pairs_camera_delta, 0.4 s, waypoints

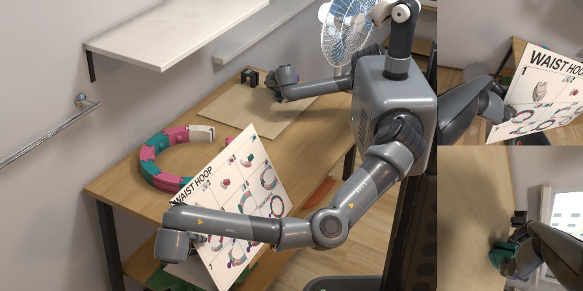R 250 -228 2365, 47 26 84, -77 -35 54, 36, tips 17 19 123, 26 70 125, 6 73 124, -15 69 121. L -50 243 1513, 68 9 73, 73 -18 -66, 0, tips 17 -39 124, 24 -52 126, 6 -53 124, -13 -54 121. Camera 1205, -2 -82 -57

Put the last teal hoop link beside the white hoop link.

R: position x=+0 y=-14 z=-10 grip=-19 thumb thumb_x=+4 thumb_y=+34 thumb_z=-10 index index_x=-2 index_y=-21 index_z=-6 middle middle_x=+0 middle_y=-12 middle_z=-3 ring ring_x=+0 ring_y=-5 ring_z=-1 | L: position x=+0 y=+0 z=+0 rotation rx=-0.1 ry=+0.0 rz=-0.1 thumb thumb_x=+7 thumb_y=-32 thumb_z=-16 index index_x=-2 index_y=+20 index_z=-9 middle middle_x=+0 middle_y=+8 middle_z=-4 ring ring_x=-1 ring_y=+3 ring_z=-1
